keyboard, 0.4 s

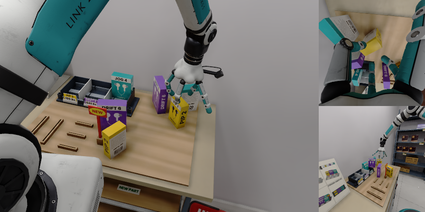R 126 478 669, -6 99 11, -88 0 -47, 54, tips 0 -35 147, 112 -36 130, 20 28 147, -20 28 146, -110 -36 132. Base. Camera 637, 6 63 78, 100 -9 0

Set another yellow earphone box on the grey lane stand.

> f13 w1 index -1 1 1
